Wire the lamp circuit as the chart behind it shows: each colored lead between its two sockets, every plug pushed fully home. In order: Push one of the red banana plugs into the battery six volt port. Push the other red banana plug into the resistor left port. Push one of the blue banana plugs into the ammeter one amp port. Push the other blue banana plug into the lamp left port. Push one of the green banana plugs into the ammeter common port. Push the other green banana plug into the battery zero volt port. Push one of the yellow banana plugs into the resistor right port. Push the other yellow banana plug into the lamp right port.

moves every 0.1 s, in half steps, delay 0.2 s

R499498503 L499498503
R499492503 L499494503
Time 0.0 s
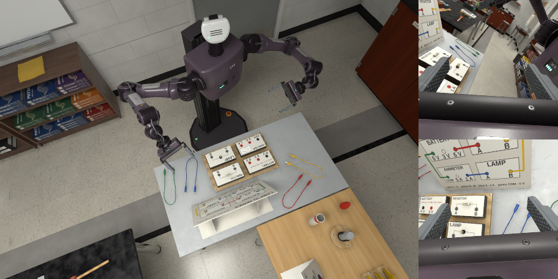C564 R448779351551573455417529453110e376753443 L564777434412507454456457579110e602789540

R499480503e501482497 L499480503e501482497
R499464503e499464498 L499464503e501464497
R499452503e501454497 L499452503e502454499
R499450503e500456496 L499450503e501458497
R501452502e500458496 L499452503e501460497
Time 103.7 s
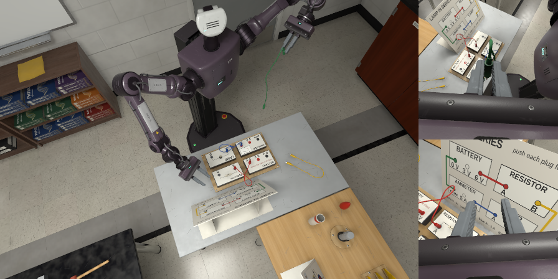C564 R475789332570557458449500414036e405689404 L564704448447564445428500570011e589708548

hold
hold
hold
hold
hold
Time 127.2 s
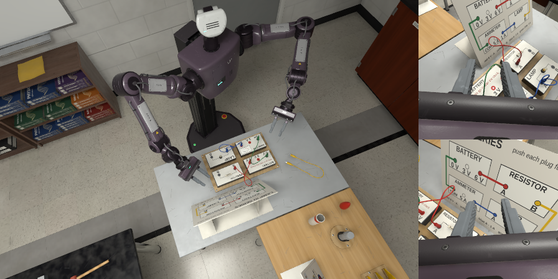C564 R475789332571557458449500414036e405690405 L560784389459553426412500548036e604735515

B501503495
B505513481
B509526463
B513536450
B515539446
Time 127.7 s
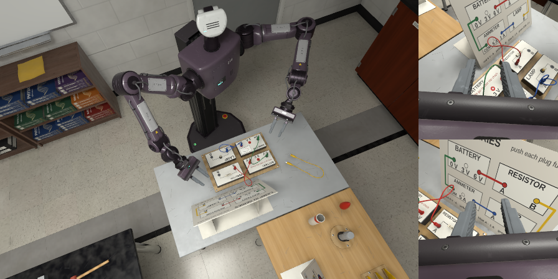C564 R472789334569557456446500416036e406689412 L559784387456553427414500552036e610735510

B514536450
B510527462
B505514479
B502507488
B501514479
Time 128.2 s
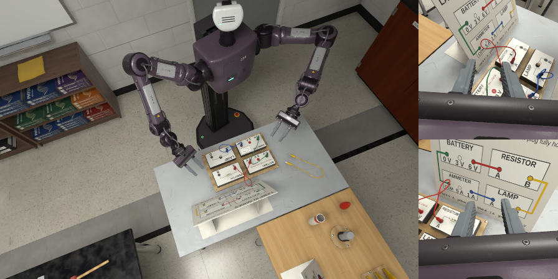C564 R465788345560558444432499426036e411690431 L561784382444552436424500566036e628735495

B503527461
B505537448
B506541445
B505537450
B504526463
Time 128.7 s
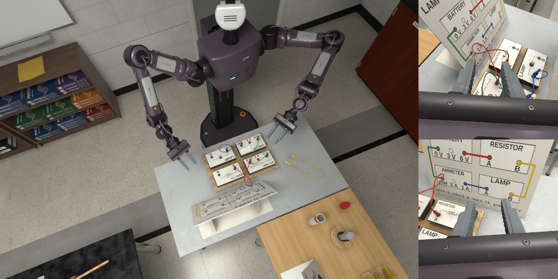C564 R456789356553557437423500436036e416689451 L555784381436553444434500575036e641735483

B502512482
B500508488
B498516477
B497530459
B497539447
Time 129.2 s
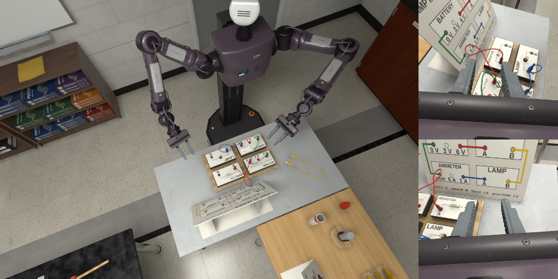C564 R451789365545558432417500445036e421690464 L552784379431553451442500582036e648735473

B497542445
B498537452
B498525467
B499511484
B498508487
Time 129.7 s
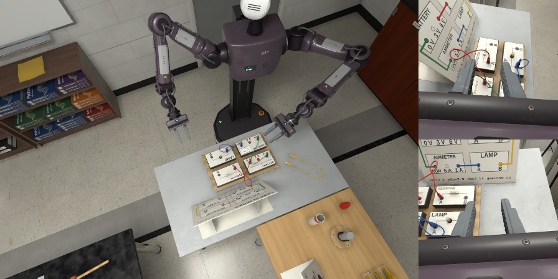C564 R447788389532557424408499461036e433690489 L550783384422552464458500591036e658735458

B495517473
B491530456
B488539446
B488540446
B490534453
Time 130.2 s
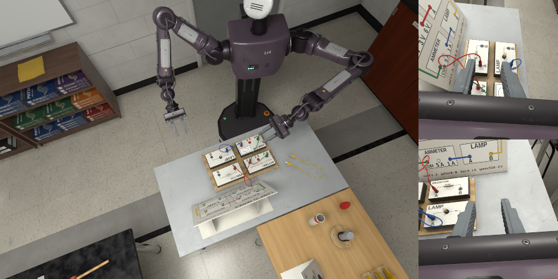C564 R441789403524558422404501471036e443689509 L542784387420553473469500595036e662735449

B493522469
B498508487
hold
hold
hold
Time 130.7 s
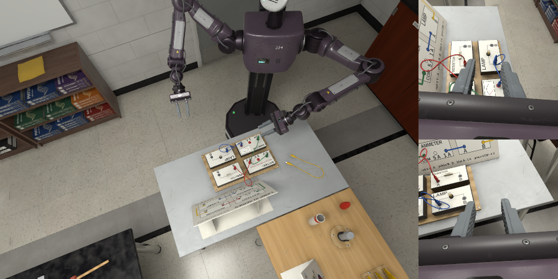C564 R443788422514557419401500483036e452690522 L541784393417552483480500598036e664735441

hold
hold
hold
hold
hold
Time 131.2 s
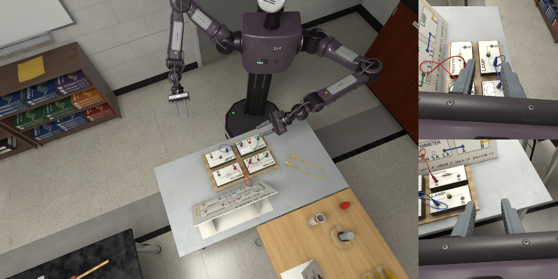C564 R443788422514557419401500483036e452690522 L541784393417553483480500598036e665735442

hold
L510474497508496498500
L519452493517490498500
L523452488525484496500
L524470485530482493500
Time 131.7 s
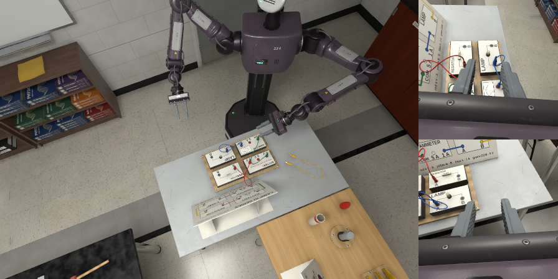C564 R442789421514558419401500483036e452690522 L541780392417554483478496597036e665732442

L526484484530482493500
L528494485530480493500
L529500487530480493500
L530506489529480494500
L531510491529478494500
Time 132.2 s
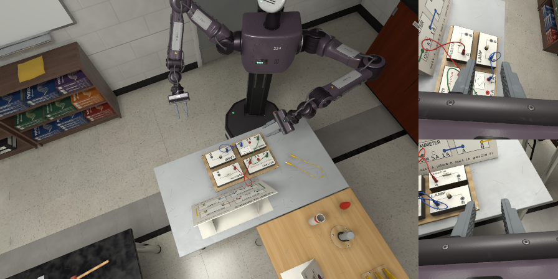C564 R442789421514557419401500483036e452690522 L549775388424564486459469586036e664729442

L531514491529478494500
L531516491529478494500
L532518492529478492500
L532518492528478493500
L533520494528476493500
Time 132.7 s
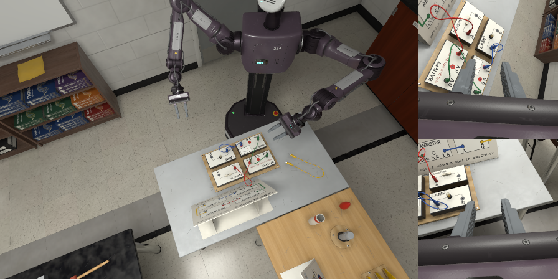C564 R442789421514557419401500483036e452690522 L556779385430571489442452566036e663729441

L534522496528476493500e496496497
L534524496526476493500
L535524498526476493500
L535524498526476493500
L535526498525476492500
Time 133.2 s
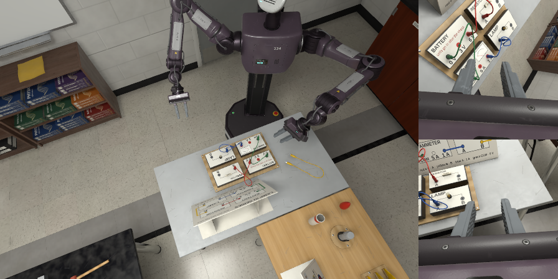C564 R442789421514557419401500483036e452690522 L566786383437578494425442534036e663729441

L534528500525474492500
L534530500525474492500
L536530500525474492500
L534530500525474492500
L535532502524474490500
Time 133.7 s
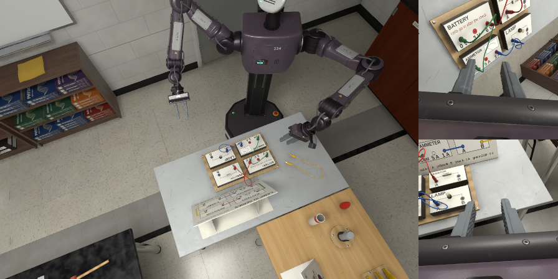C564 R442789421514557419401500483036e452690522 L574793382444583499417444503036e663731440

L535532502524474490500
L535532502522472491500
L534534505522472491500
L534536505522472491500
L535538507522472491500
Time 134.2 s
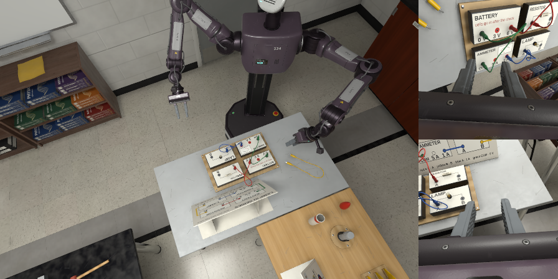C564 R442789421514557419401500483036e452690522 L583802382451587505417454470036e662734439

L534540505522472491500
L535544507521472489500
L532544506520472490500
L533548508520472490500e490510494
L533554508520472490500
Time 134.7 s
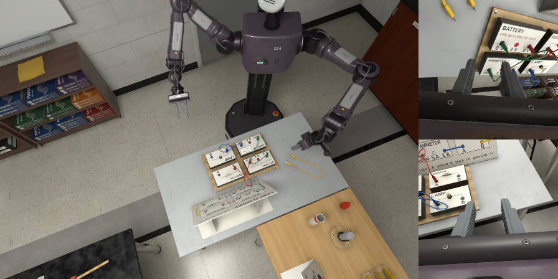C564 R442789421514557419401500483036e452690522 L592813383457589511425471440036e661738438

L531562509519470488500
L530570509519470488500
L527574509517474489500
L522576509513478491500
L515570508510484493500
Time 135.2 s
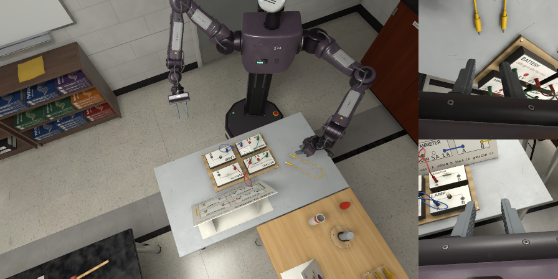C564 R442789421514557419401500483036e452689522 L600831385462591517444492418036e658744437

L510556506507490496500
L505530504
L503508501
hold
hold
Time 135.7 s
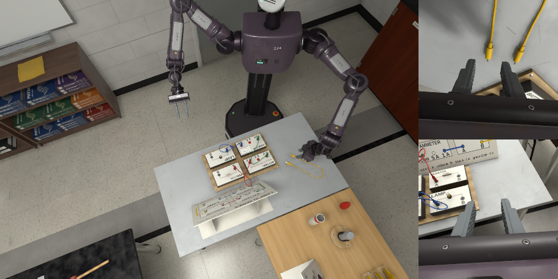C564 R442789421514558419401500483036e452689522 L603845385464591520452500412036e655750435

L492514506
L484532508
L484538508
L490534507
L494528505497502499500
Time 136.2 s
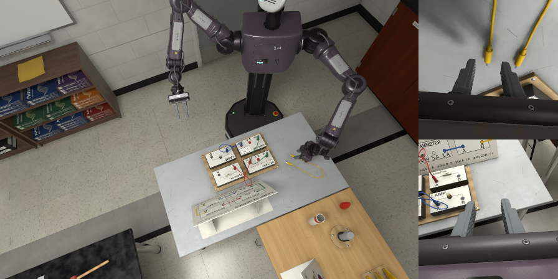C564 R442789421514557419401500483036e452689522 L600851386464591520452500412036e653753435

L494524505
L496520505
L500516504
hold
L501500502
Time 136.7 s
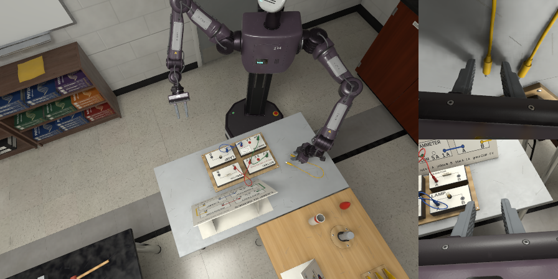C564 R442789421514557419401500483036e452689522 L599857387465592519451499413036e651757434

hold
hold
L499498503500500500464
L497498504
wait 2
L504488503
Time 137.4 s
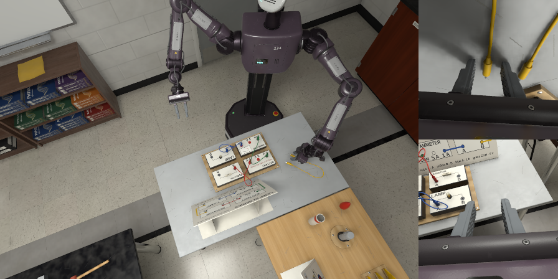C564 R442789421514557419401500483036e452689522 L598857387465592519451500413036e651757434

L505474502
L504456500497508495500
L501440502495518489500
L499424503490524485500e497444490
L502412504487526484500
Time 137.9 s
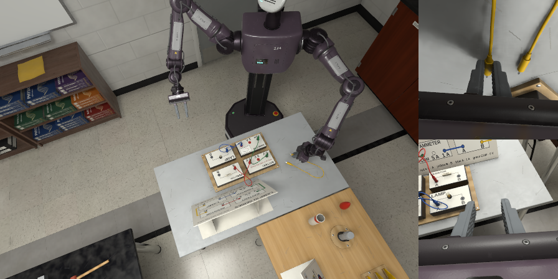C564 R442789421514557419401500483036e452689522 L599851387468593519448500415010e652752434

L504402503487528484500
L501398502487530484500e488422495
L501398502487530484500e481404498
L501398502486528485500e481400507
L502398504484528486500e485412514
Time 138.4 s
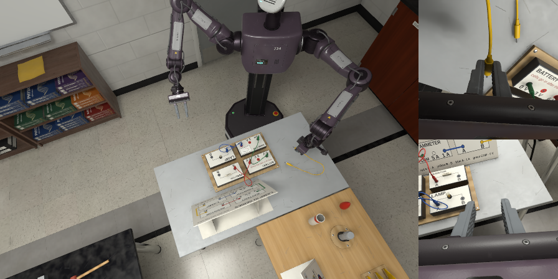C564 R442789421514557419401500483036e452689522 L599822387488599512425499434010e652731434

L504396503483528489500e486416521
L504398503483528489500e487418527
L503396501483528489500e485420532
L501396502482528491500e488424538
L501396502480528492500e496436540
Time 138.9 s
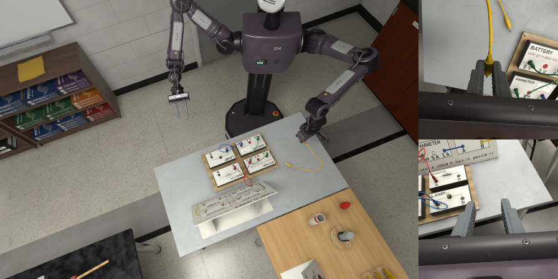C564 R442789421514557419401500483036e452690522 L599797387501600498411500453010e650707441

L503396501480528492500e497440547
L505398502481528494500e495440552
L504398503479528495500e502450553
L501398502479528498500e510464549
L503400501479528498500
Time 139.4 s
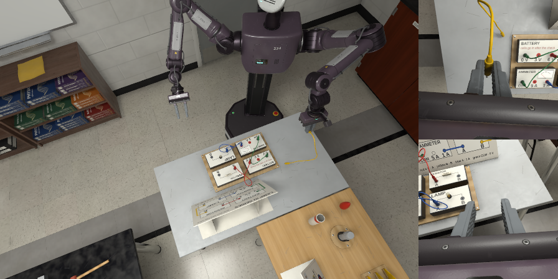C564 R442789421514557419401500483036e452689522 L599769387505598479402500479010e650690455

L504402500479530498500
L503404501479530499500
L503408501479528502500
L504412503477528503500
L504418503478530505500
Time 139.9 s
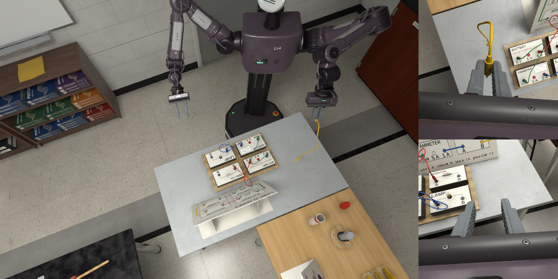C564 R442789421514557419401500483036e452690522 L599742387497591459400500507010e656685468

L503422501479530504500
L503426501480528506500
L503432501480528508500
L503436501480530508500e538532508
L504442503480530508500
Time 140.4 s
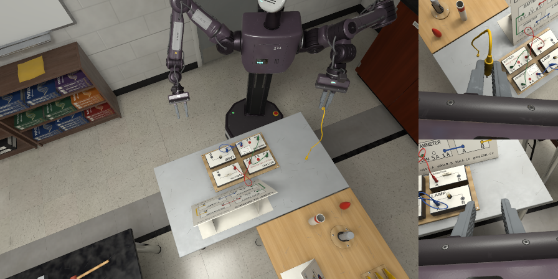C564 R442789421514557419401500483036e452690522 L599720387480581445406500534010e665689476

L504450503480528510500e536540500
L501458502481528512500e536546495
L503466501484528513500e532544492
L504480503489518510500e521528496
Le508512498
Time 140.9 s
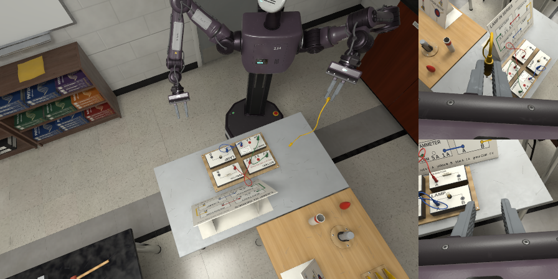C564 R442789421514557419401500483036e452690522 L599706387457567440419501559011e674699475

hold
L499498503
hold
hold
hold
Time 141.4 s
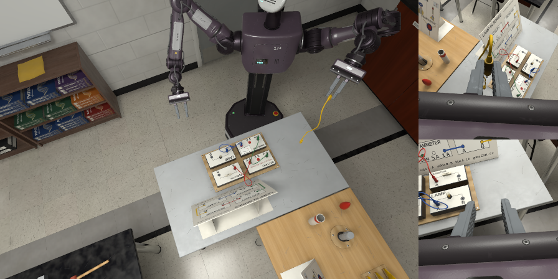C564 R442789421514557419401500483036e452690522 L599704387452564440422500563011e676701476

hold
hold
hold
hold
hold
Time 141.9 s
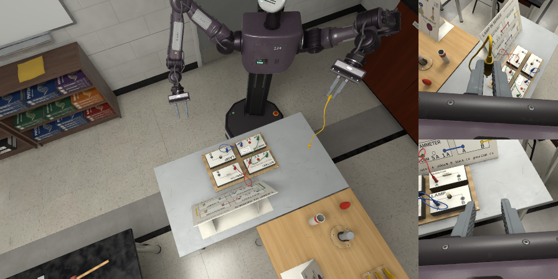C564 R442789421514557419401500483036e452690522 L600705387452564440422500563011e676701476

hold
hold
hold
hold
hold
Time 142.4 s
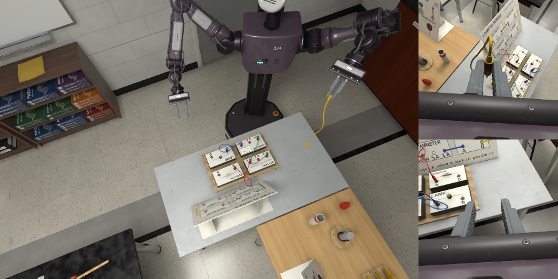C564 R442789421514557419401500483036e452690522 L600704387452564440422500563011e676701476

hold
hold
hold
hold
hold
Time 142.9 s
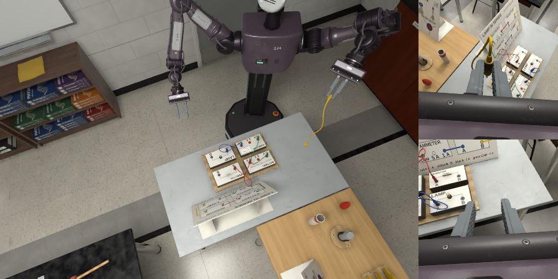C564 R442789421514557419401500483036e452690522 L600704387452564440422500563011e676701476

hold
hold
hold
hold
hold
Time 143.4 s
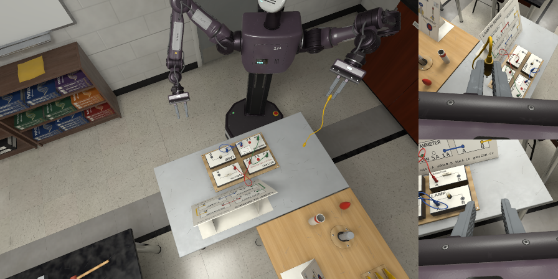C564 R442789421514557419401500483036e452690522 L600704387452564440422500563011e676701476

hold
hold
hold
hold
hold
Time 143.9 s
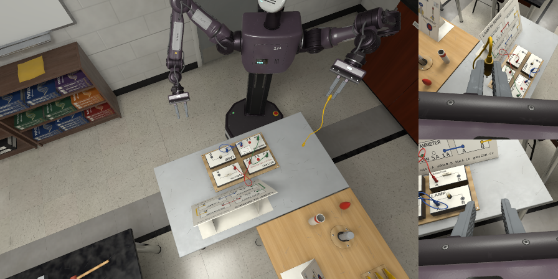C564 R442789421514557419401500483036e452690522 L600704387452564440422500563011e676701476

hold
hold
hold
hold
hold
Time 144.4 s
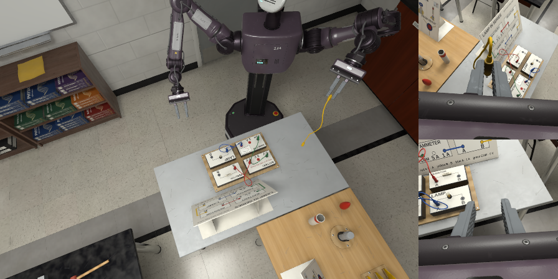C564 R442789421514557419401500483036e452690522 L600704387452564440422500563011e676701476

hold
hold
hold
hold
hold
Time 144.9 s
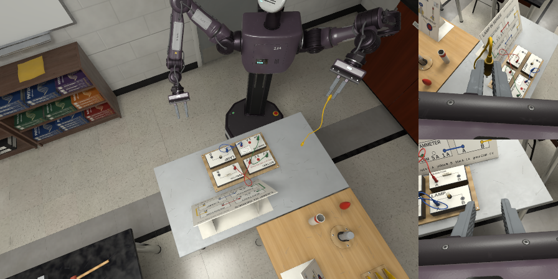C564 R442789421514557419401500483036e452690522 L600704387452564440422500563011e676701476

hold
hold
hold
hold
hold
hold
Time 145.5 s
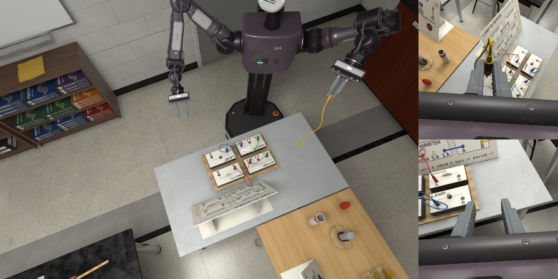C564 R442789421514557419401500483036e452690522 L600704387452564440422500563011e676701476

hold
B501496501
B504487504
B508475508
B511463511
B514454513
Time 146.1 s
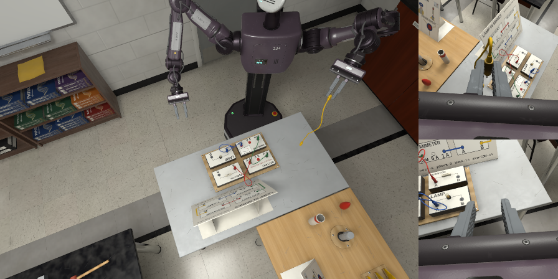C564 R440788419515557419402499482036e446690519 L598705387452563439421500562011e671701476

B516448515
B517445516
B517445516
B517449516
B515456514
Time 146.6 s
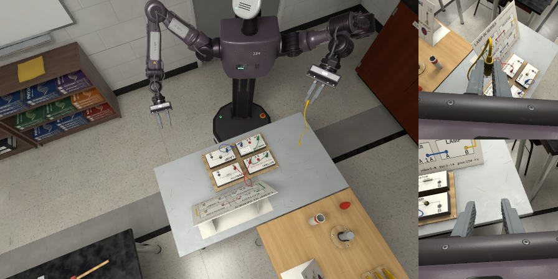C564 R415789405519557421403500476036e418690506 L574704381456564437418500557011e644701475

L506500504500500500500 B511464511
B507475507
B504487504
B502494502
B502488504
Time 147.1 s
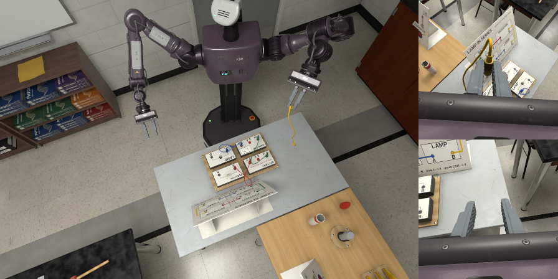C564 R401789395523558421404500473036e401689496 L561704377459564435416501554011e629701474

B504476508
B507464511
B509454513
B510447516
B511445517
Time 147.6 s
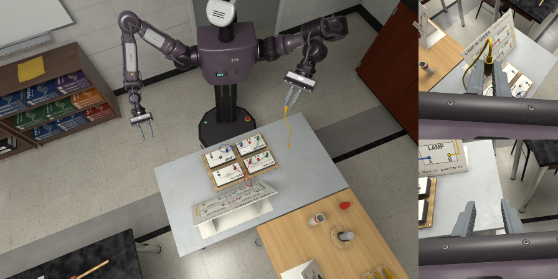C564 R392788388525558422405500470036e386690489 L552705376460564434414500552011e614700473

B511445517
B510449517
B509455515
B507463512
B505473508
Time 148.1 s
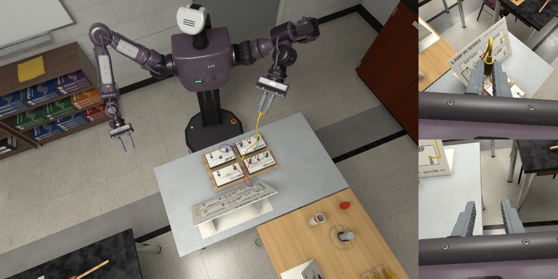C564 R370789374530557424407500464036e360690474 L531705371465564432411500546011e588701473

B503485505
B501493502
B500490503
B501479506
B503466510
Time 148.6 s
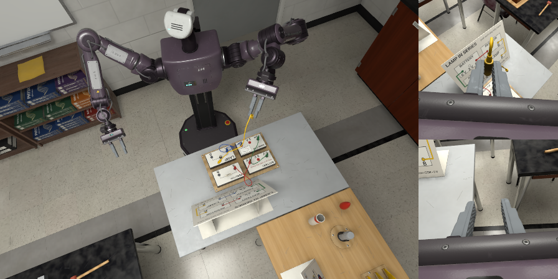C564 R365788369531558424408499461036e351689469 L526705371466564431410500544011e580701473

L478496496 B504456513
B504449515
B504445515
B505444516
B505447516
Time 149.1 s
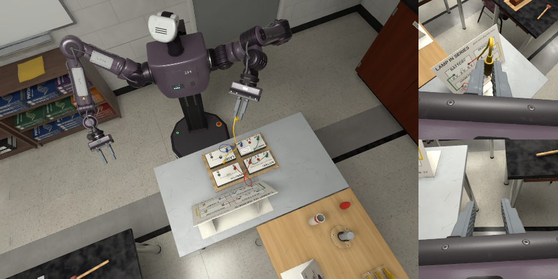C564 R346789358535558426410500457036e329690458 L506705367470564430408501540011e556701473

B504453515
B503460512
B503469509
B502480506
B500491503
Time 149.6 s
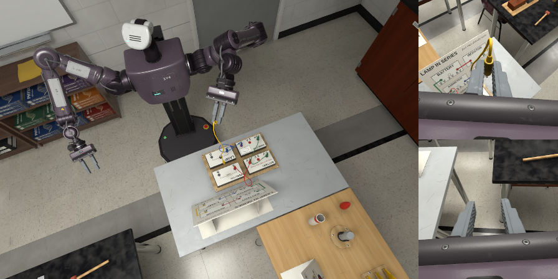C564 R328789346539557428412500452036e307689446 L488704364474564428406501535011e534701472

B499493502
B499484504
B499471508
B499460511
B499452513
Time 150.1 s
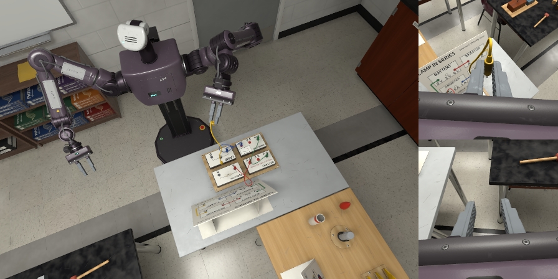C564 R326787344539558428413499451036e299690442 L486705365474564427406499533011e525701472

B499446514
B499444515
B499445515
B498449514
B498456513
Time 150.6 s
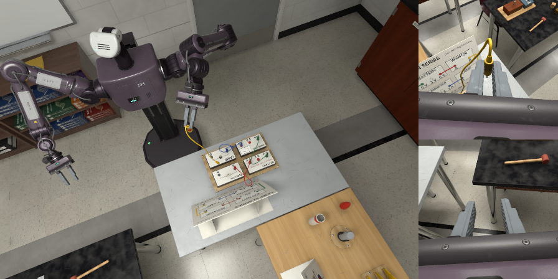C564 R302789332544557431416500446036e273690428 L461704360479564426404500528011e497701471

B499464510
B500474507
B500486504
hold
hold
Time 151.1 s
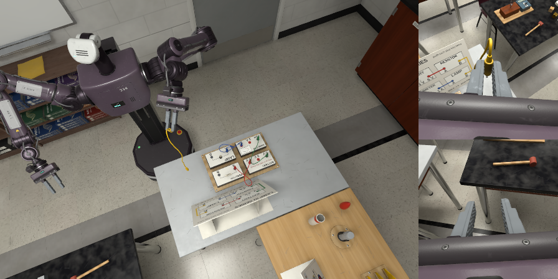C564 R290789324546557433417500444036e258689420 L447704358481564426403501525011e481701471

hold
hold
hold
hold
hold
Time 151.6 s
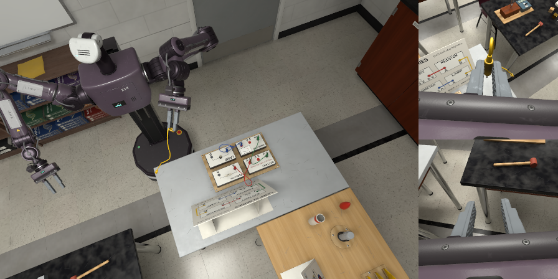C564 R291789325546557432417500444036e258690420 L448704359481564426403500525011e481701470

hold
hold
hold
hold
hold
